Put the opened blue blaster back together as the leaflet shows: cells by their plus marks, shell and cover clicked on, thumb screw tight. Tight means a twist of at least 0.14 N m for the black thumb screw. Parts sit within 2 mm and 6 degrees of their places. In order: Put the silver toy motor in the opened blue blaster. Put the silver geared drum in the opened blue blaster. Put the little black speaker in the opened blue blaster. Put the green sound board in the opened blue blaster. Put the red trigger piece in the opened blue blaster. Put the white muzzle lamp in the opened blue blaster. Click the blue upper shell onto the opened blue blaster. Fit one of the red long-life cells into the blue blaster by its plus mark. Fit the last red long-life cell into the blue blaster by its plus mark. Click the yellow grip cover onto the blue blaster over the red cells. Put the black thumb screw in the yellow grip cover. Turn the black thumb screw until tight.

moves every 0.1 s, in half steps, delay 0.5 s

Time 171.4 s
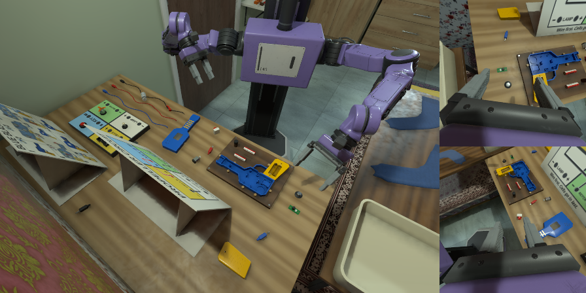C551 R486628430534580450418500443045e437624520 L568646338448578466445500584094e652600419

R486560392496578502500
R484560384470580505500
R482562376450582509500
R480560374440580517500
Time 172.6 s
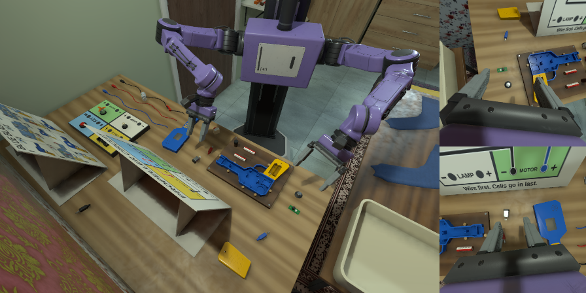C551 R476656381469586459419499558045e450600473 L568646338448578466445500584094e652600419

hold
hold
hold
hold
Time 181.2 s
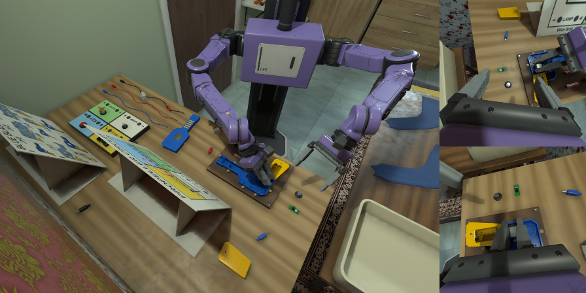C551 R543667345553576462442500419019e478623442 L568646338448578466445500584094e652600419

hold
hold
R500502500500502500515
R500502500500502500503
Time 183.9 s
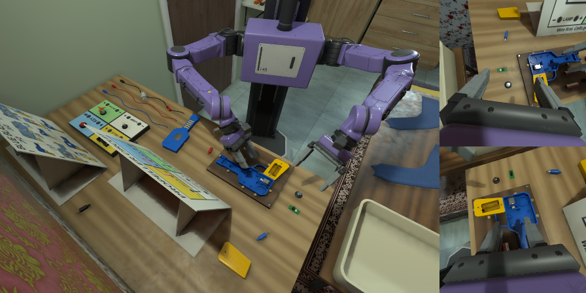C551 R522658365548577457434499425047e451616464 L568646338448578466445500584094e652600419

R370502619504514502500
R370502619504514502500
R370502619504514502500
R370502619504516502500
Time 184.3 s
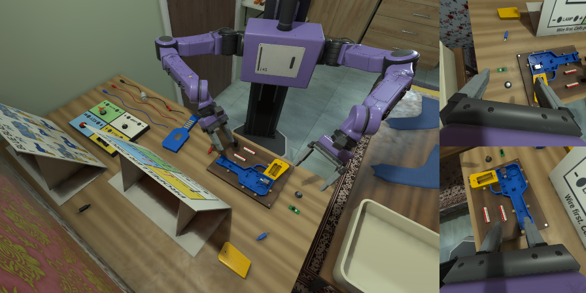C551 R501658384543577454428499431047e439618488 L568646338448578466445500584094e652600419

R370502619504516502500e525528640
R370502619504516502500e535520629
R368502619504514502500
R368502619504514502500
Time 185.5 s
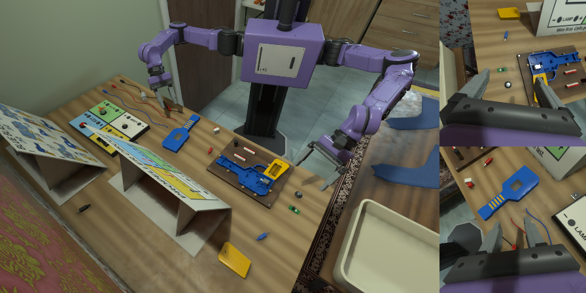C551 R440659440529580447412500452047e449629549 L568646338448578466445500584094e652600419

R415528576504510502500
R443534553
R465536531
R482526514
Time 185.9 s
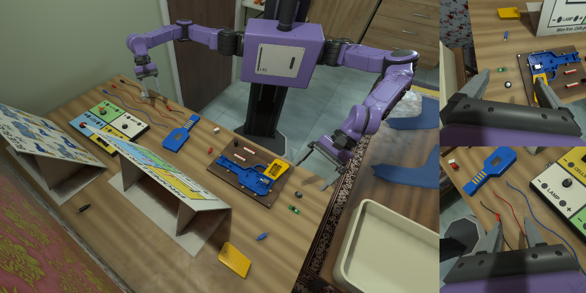C551 R420659458524581446409500460047e455628556 L568646338448578466445500584094e652600420

R492518506
hold
hold
hold
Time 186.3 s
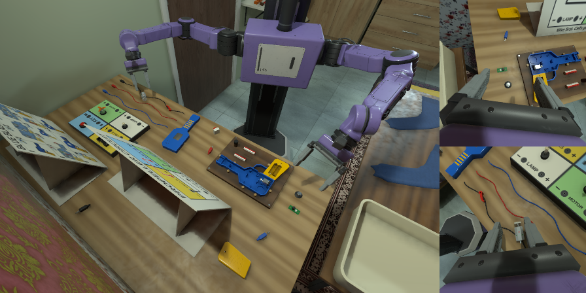C551 R407662469521582446407500464047e456627557 L568646338448578466445500584094e652600420

hold
hold
R502506498
R502514496
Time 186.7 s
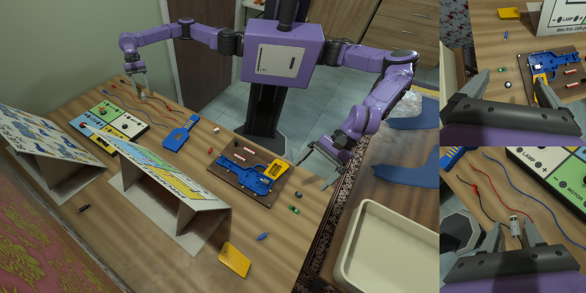C551 R405666471520582446407500465047e456628558 L568646338448578466445500584094e652600420

R502528494
R500538492500500500485
R500538494
R500532496
R500520500
R500510500
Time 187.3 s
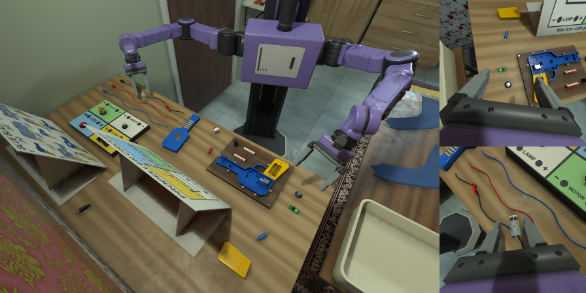C551 R405668471520582447406500465047e456628558 L568646338448578466445500584094e652600420

hold
hold
hold
R500500500500500500487
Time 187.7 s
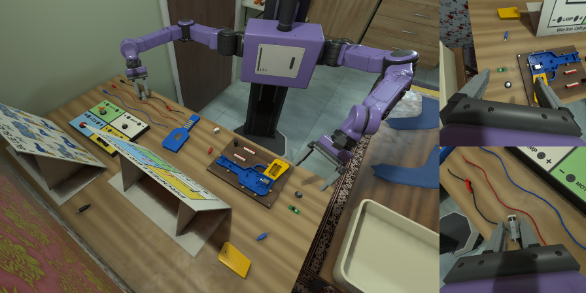C551 R405673470520582447407500464032e455630557 L568646338448578466445500584094e652600420

hold
hold
R500500500500500500496
hold
hold
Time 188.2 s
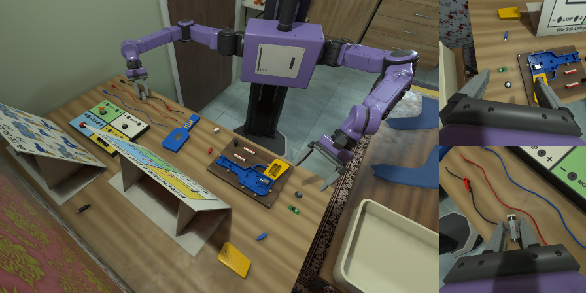C551 R405674470520582447406500465031e455630557 L568646338448578466445500584094e652600420

R500488500
R500474500
R500444500
R502420500e498474500
R502416500
R502428500
R500456500
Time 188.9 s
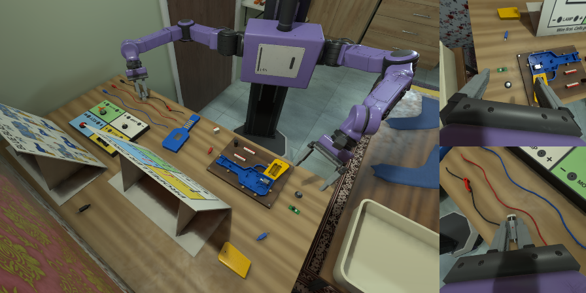C551 R405673470520582447406500465021e455630557 L568646338448578466445500584094e652600420

R500478500
R500492500
hold
hold
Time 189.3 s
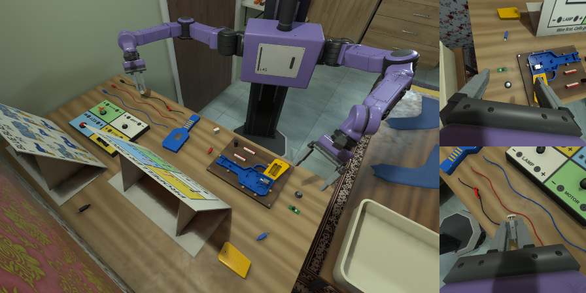C551 R405661470520582447406500465021e455626557 L568646338448578466445500584094e652600419

hold
R510500490500498500500
R524500478
R547500455500494500500
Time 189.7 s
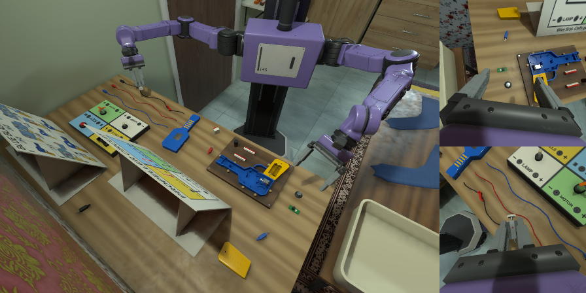C551 R405658470520582447406500465021e455625557 L568646338448578466445500584094e652600419

R571500435500490500500
R596500410498486500500
R614500394498484500500
R624498384498484500500e469502459
R630498379500484500500
R630498379500482500500
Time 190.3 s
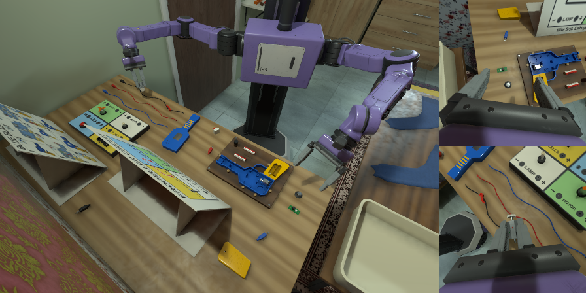C551 R409658466521582447407500463021e454626556 L568646338448578466445500584094e652600419

R632500377500482500500
R632500377498482498500
R632500377498484498500
R630498379498484500500
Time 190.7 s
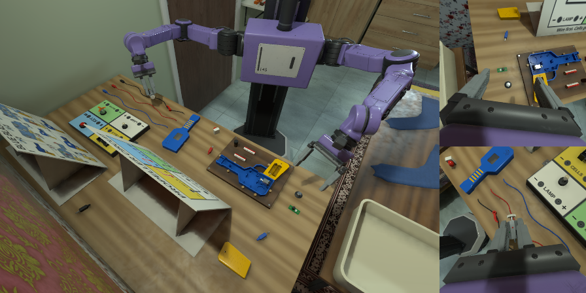C551 R427658449525582449411499455021e450627550 L568646338448578466445500584094e652600419

R630498379498484500500
R632500377500482500500
R632500377498482500500
R632500377498482500500
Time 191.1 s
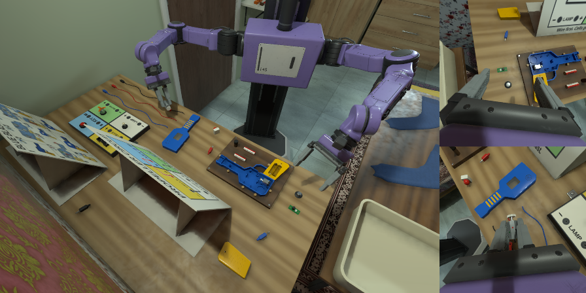C551 R447658430530582452415500447021e442626536 L568646338448578466445500584094e652600419

R630498377498484500500
R630498377498484500500e523482342
R630498377498484500500
R632500377498484500500
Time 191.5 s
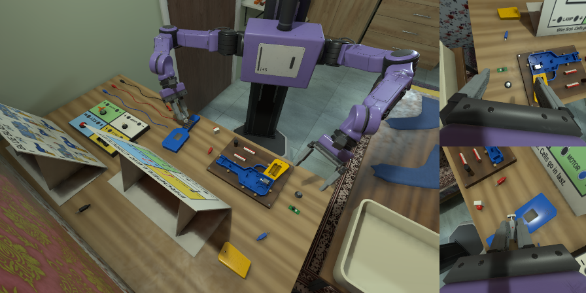C551 R465658413534582454420500440021e437623521 L568646338448578466445500584094e652600419

R632500377498484500500
R632500377498484500500
R630498377498484500500
R626502381498484500500
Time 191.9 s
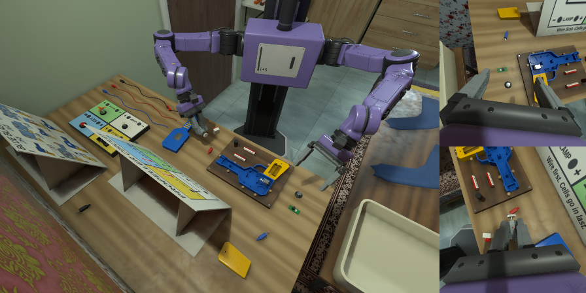C551 R486658394538583458426500433021e437619496 L568646338448578466445500584094e652600419

R616508388498484500500
R598518406498488500500
R577526426498490500500
R549532453
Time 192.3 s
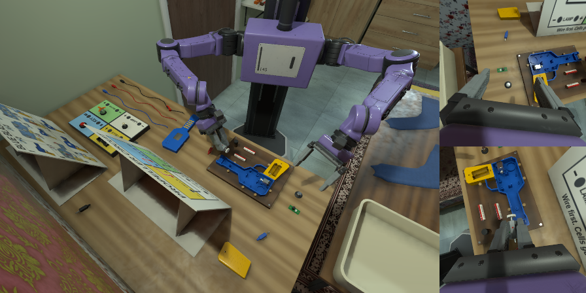C551 R509658372542583463434500425021e451616465 L568646338448578466445500584094e652600419

R525534473
R510526488
R502516496
R500508500
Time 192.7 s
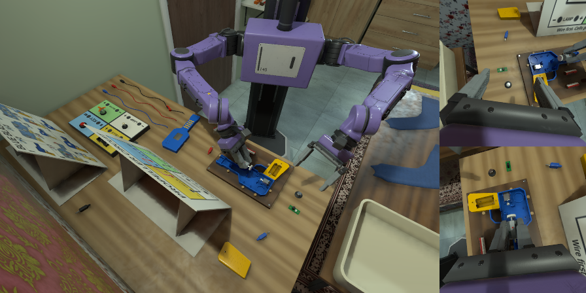C551 R525659356545583466440500420021e465617451 L568646338448578466445500584094e652600419

hold
hold
hold
hold
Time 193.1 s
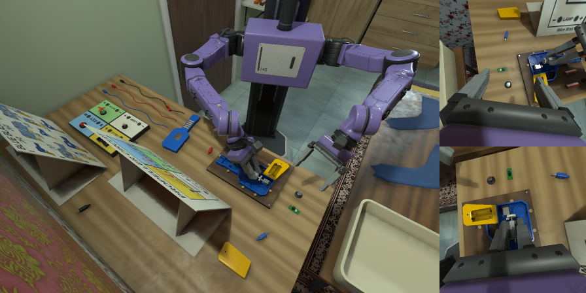C551 R531664350546583467442500419021e473620445 L568646338448578466445500584094e652600419

R500504500
R498508500
R498516500498500498500
R498522502
R500524502
R500522502500500500500
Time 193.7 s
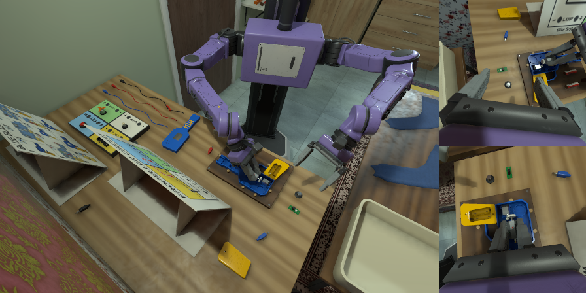C551 R531665350546583467442500419021e473620445 L568646338448578466445500584094e652600419

hold
hold
hold
R500502500500500500514
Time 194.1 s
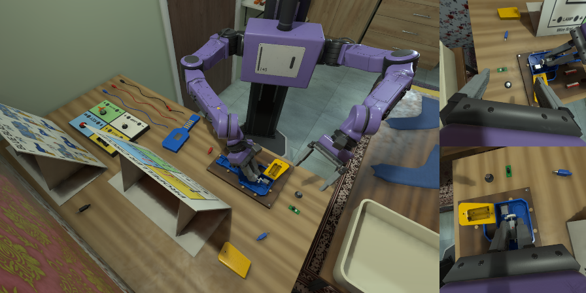C551 R531668350546582466442499419021e472622446 L568646338448578466445500584094e652600419

R500502500500500500504
hold
hold
hold
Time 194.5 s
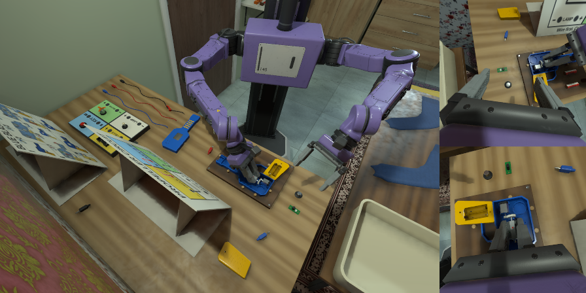C551 R531670350546582466442499419021e472622446 L568646338448578466445500584094e652600419

hold
hold
hold
hold
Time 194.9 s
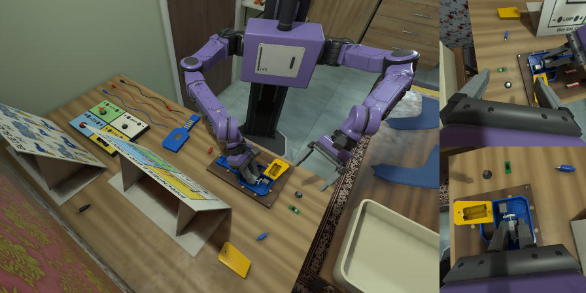C551 R531670350546582466442499419025e472622446 L568646338448578466445500584094e652600419

hold
hold
R500496500
R500492500
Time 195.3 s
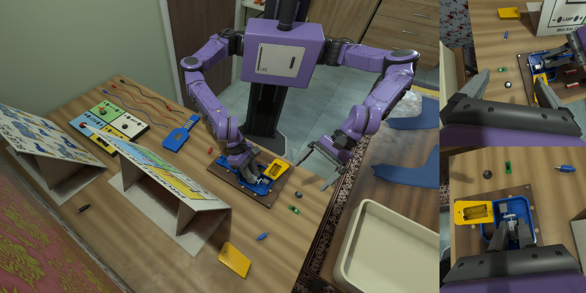C551 R531670350546582466442499419025e472622446 L568646338448578466445500584094e652600419

R500480500
R498468502
R490454508500504500500
R478448520500510500511
R457446539500522500500
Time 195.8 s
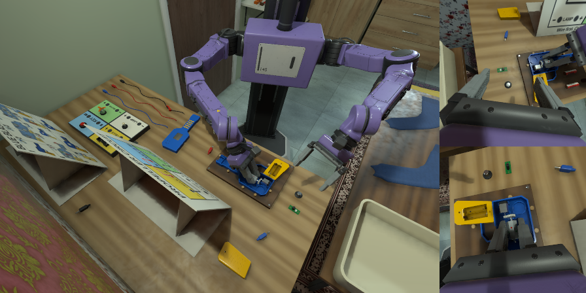C551 R531669350546582466442499419025e472622446 L568646338448578466445500584094e652600419

R435450559500532498500
R410460580500542498500
R392470598500550498500 L500502502500500500460
R382476608498556498500e395492628 L500510502500500500460
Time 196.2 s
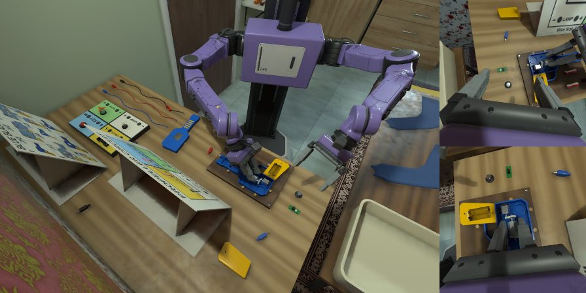C551 R530665351546582466441499419028e471620446 L568646338448578466445500584094e652600419

R376478614498558498500 L500524500500500500460
R376480614498560498500 L500544500500500500485
R374480615500560498500 L500562498
R374480617500560500500 L502576498
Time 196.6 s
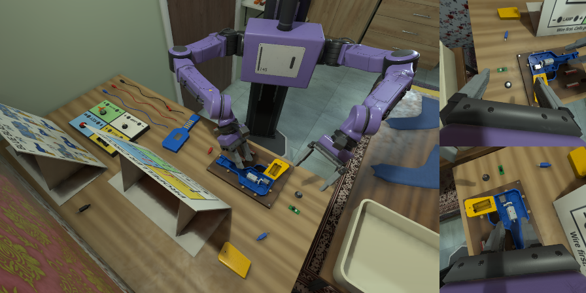C551 R520657360540581458428499431036e460616455 L568646338448578466445500584094e652600419

R372480617500560500500 L502580498
R372480619500560500500 L502570500
R370480619500560500500 L500554500
R372480619500560500500 L500534500
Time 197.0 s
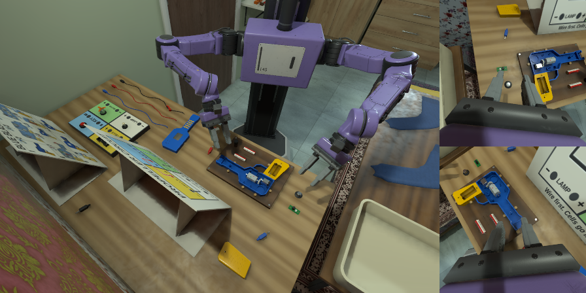C551 R498653380523580445408499461036e442615482 L568651338448578466446500584040e652602419

R374480617500558500500
R386482608500554500500
R400486594500548500500
R423490572500536500500e517522572
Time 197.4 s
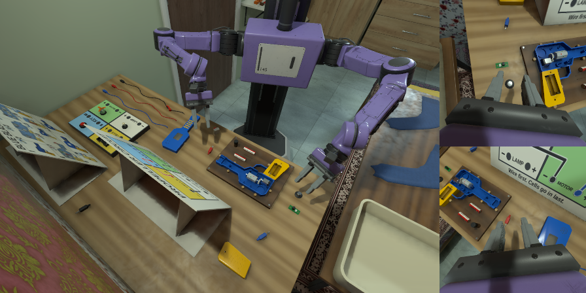C551 R478649399504579439400500492036e436618505 L568663338448578466446500584040e652607418

R445492551500526500500
R469496529
R484498514502508502500
hold
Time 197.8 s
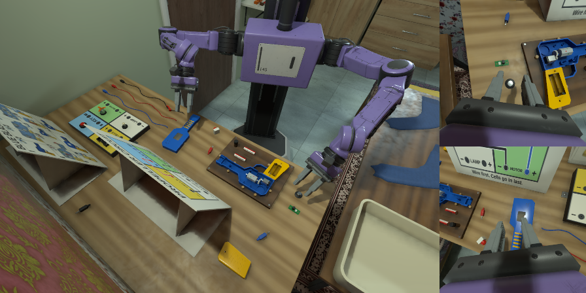C551 R460646416487579440402500522036e438625525 L568665337448578466446500584040e652608417

hold
hold
L500508500
L500516500
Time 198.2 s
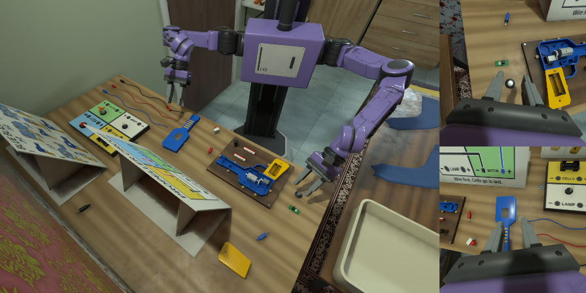C551 R453645423480578441406501533036e440627532 L568665337448578466446500584040e652608417

L500530500
L500538498500500498485
L500538498
L500534500
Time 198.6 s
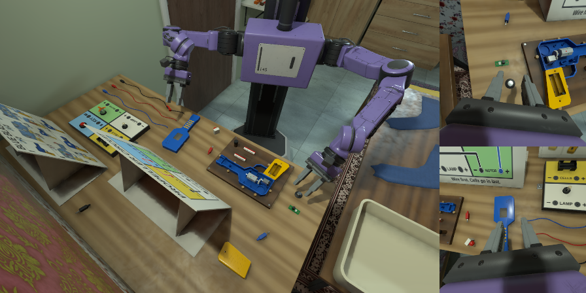C551 R453645423479579442406500534036e440627531 L568665337448578466446500584040e652608417

L500522500
hold
hold
hold
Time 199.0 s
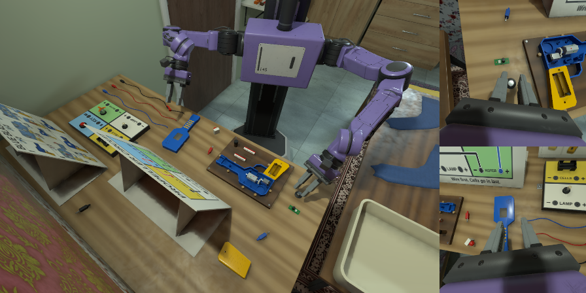C551 R453645423479579442406500534036e440627531 L568670337448579466446500584025e651610417

L500500500500500500486
hold
hold
hold
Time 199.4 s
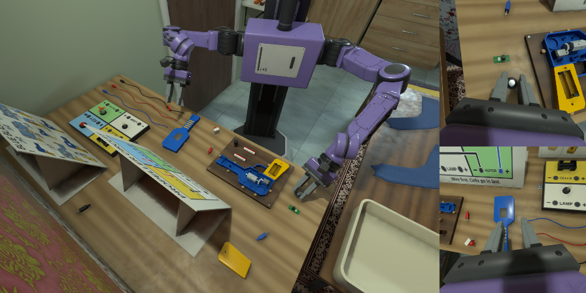C551 R453645423479579442406500534036e440627531 L568673337449579466446500584025e651611416

hold
L500500500500500500497
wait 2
L500490500
L500474500
L500444500
L500420500
L500414500
L500428502
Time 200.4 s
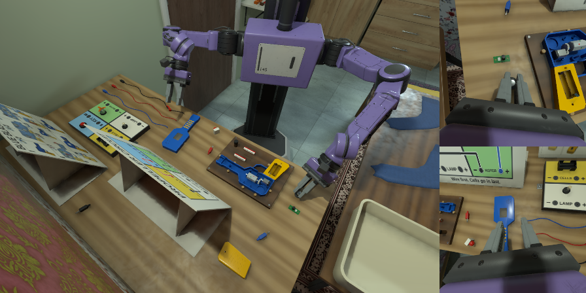C551 R453645423479579442406500534036e440627531 L568673337449579466446500584013e651612416

L500454500
hold
hold
hold
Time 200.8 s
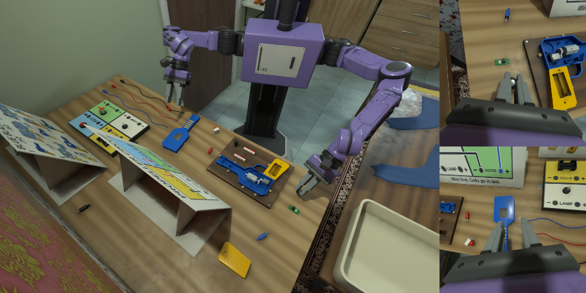C551 R453645423479579442406500534036e440627531 L568665337449579466446501584013e652607417

hold
L486500502
L468500503500504500500
L434500505500508500500
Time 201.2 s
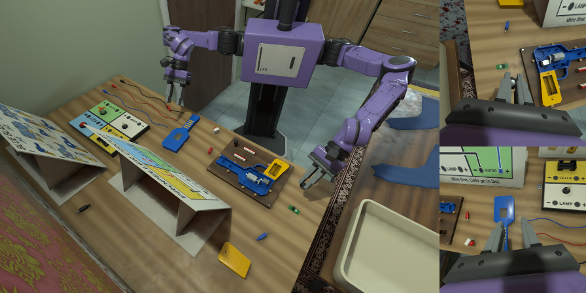C551 R453645423479579442406500534036e440627531 L568657337449579466445500584013e652605418

L404500508500512500500
L374504511500516500500e402510478
L358508511500518500500e384514482
L368516511500518500500
L390526510500514500500
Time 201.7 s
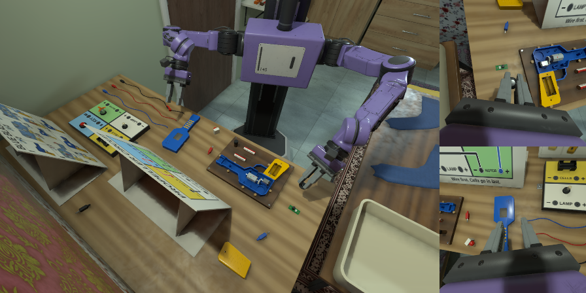C551 R453645423479579442406500534036e440627531 L566657337448579466446500584013e651605418

L428532505
L460532503498504502500
L484524500
L496514500
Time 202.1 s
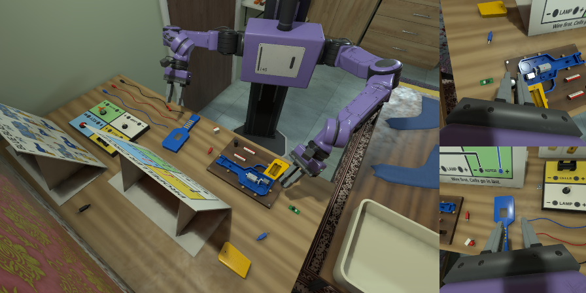C551 R453645423479579442406500534036e440627531 L546658339446579472454500589013e632607414

hold
hold
hold
hold
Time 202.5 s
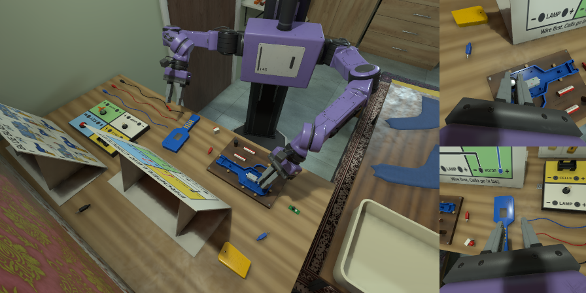C551 R453645423479579442406500534036e440627531 L534663340444579474458500591013e624611413

hold
L500504500
L500508500
L500514500
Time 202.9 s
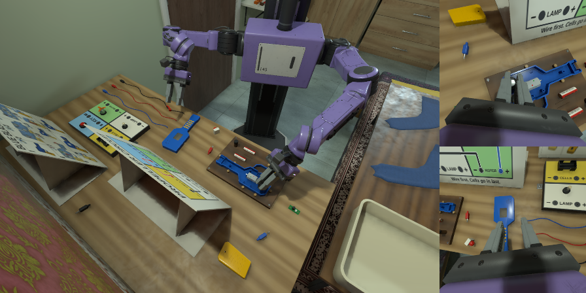C551 R453645423479579442406500534036e440627531 L534664340444579474458500591013e624612413

L500518500
L500522500
L500524500
L500520500
L500516500
hold
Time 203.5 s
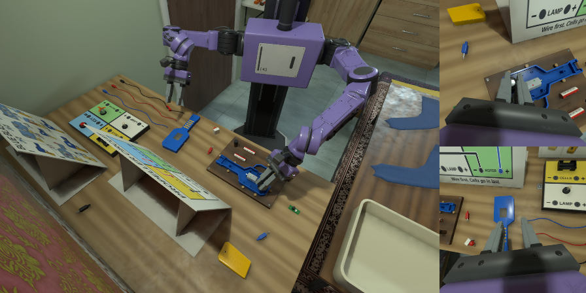C551 R453645423479579442406500534036e440627531 L534665340444579474458500591013e624613413

L500504500
L500502500500500498500
hold
hold
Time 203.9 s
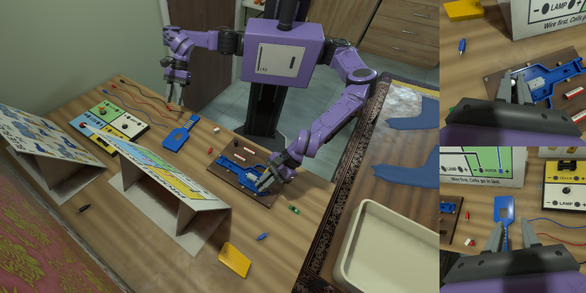C551 R453645423479579442406500534036e440627531 L534669340444579474458500591013e623614413

hold
L500502500500500500504
hold
hold
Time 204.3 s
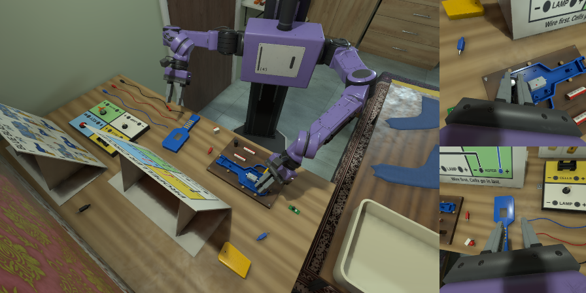C551 R453645423479579442406500534036e440627531 L534669340444579474458501591013e623614413

hold
hold
hold
L500492500
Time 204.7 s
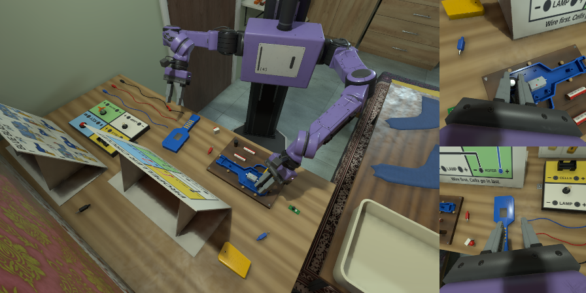C551 R453645423479579442406500534036e440627531 L534670340445579474458501591017e623614413

L500484500
L500468500
L500456500
L500448500
L500446500
L500454500
L500466500
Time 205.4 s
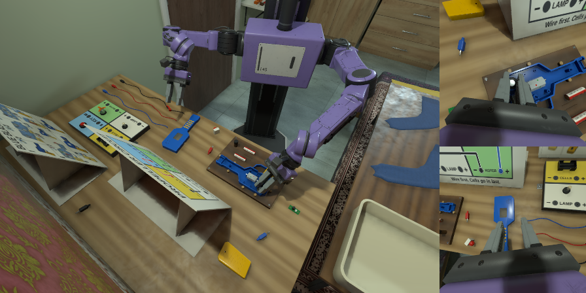C551 R453645423479579442406500534036e440627531 L534668340445579474458501591017e623613413

L500480500
hold
hold
hold
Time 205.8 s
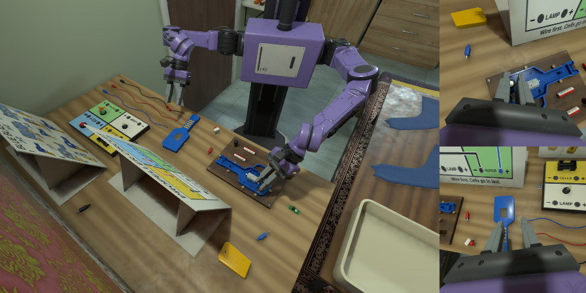C551 R453645423479579442406500534036e440627531 L534660340445579474458501591017e623610414

B501500500
B508500505
B522500512
B539501524
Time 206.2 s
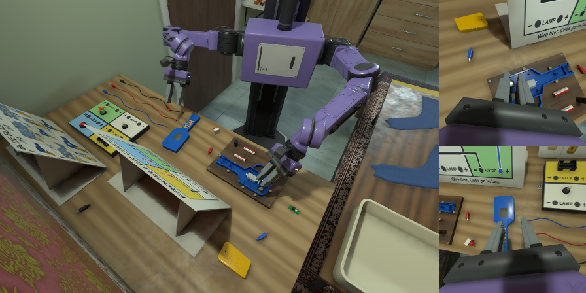C551 R453645423479579442406500534036e440627531 L534657340445579474458501591017e623609414

R500504490 L502508492 B552502535
L504508490 B560503541
R504500494 B562503539
B559503537
B550503531
